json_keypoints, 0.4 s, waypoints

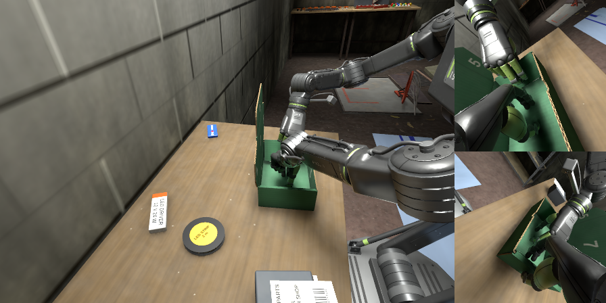R 471 -98 851, 22 -12 -97, 3 99 -12, 29, tips 15 28 124, 24 71 126, 6 73 125, -10 40 66, -22 39 59. L 477 22 818, 2 -2 -100, -18 98 -3, 35, tips 14 -25 124, 24 -75 126, 6 -74 126, -10 -40 66, -21 -39 60. Base. Camera 522 658 1356, 18 -81 -56, -98 -18 -6
{"right": {"points": [445.4, -84.0, 966.8, 470.6, -122.7, 853.4, 471.9, -74.2, 847.6], "thumb": [15.0, 28.4, 124.5], "index": [23.8, 71.5, 125.6], "middle": [6.1, 73.1, 125.0], "ring": [-9.6, 40.3, 66.0], "little": [-21.6, 39.0, 59.2]}, "left": {"points": [474.3, 24.4, 937.7, 472.2, 48.7, 817.0, 481.9, -5.2, 818.4], "thumb": [14.3, -24.6, 123.8], "index": [23.9, -74.8, 126.3], "middle": [6.3, -73.9, 126.1], "ring": [-9.7, -40.1, 66.0], "little": [-21.2, -39.0, 59.9]}, "base": [0.0, 0.0, 0.000]}

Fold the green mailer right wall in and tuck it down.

{"right": {"points": [425.5, -77.2, 949.3, 469.8, -110.2, 842.4, 471.4, -90.5, 838.8], "thumb": [18.2, 58.7, 112.5], "index": [22.1, 52.7, 121.2], "middle": [6.1, 57.1, 120.1], "ring": [-9.6, 40.3, 62.0], "little": [-20.4, 39.0, 55.9]}, "left": {"points": [470.7, 26.1, 922.0, 466.1, 62.1, 801.6, 479.2, -12.0, 802.5], "thumb": [16.6, -6.8, 125.3], "index": [24.3, -80.1, 126.4], "middle": [6.3, -72.0, 125.1], "ring": [-9.7, -40.0, 65.7], "little": [-20.9, -39.0, 59.9]}}
